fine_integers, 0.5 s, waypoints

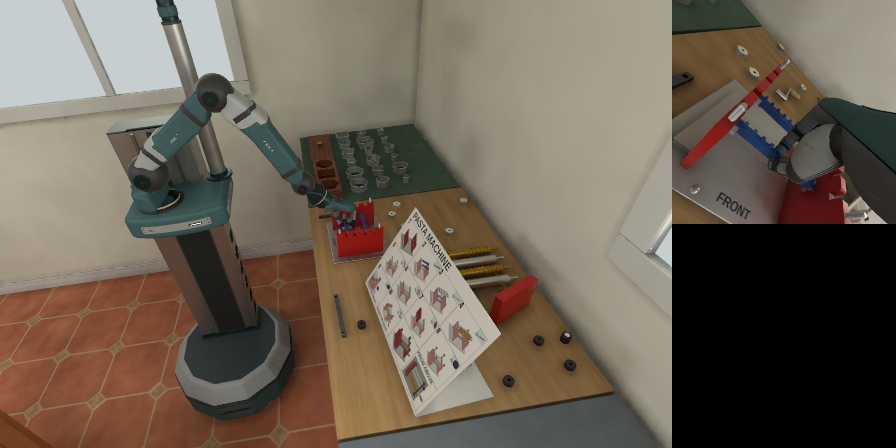R 125 583 70, 6 7 -100, 6 100 8, 0, tips 15 38 124, 17 56 125, 7 45 63. Base. Camera 1100 440 865, -78 8 -62, 17 98 -8
12530,58287,7043,1002,30779,1155,0,1512,3752,12384,1651,5560,12533,662,4484,6296,0,0,0

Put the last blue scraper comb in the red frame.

12513,58297,6890,976,30795,1139,1284,1494,2618,12393,1509,6700,12486,664,4311,6878,-26,0,-6
